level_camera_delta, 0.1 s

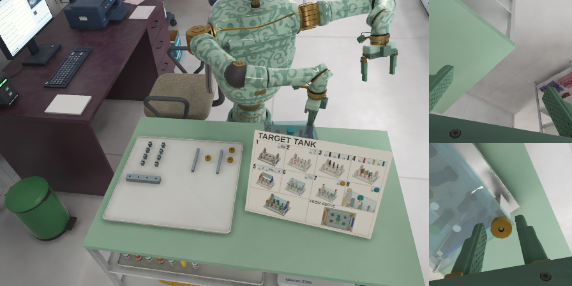R 312 943 982, 0 100 -2, 44 2 90, 36. L 574 824 1088, 10 92 -37, 96 0 28, 110. Base. Camera 1056, -6 73 68, 100 8 0

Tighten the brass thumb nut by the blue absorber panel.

R500500500500445501500 L500500500 B500500500
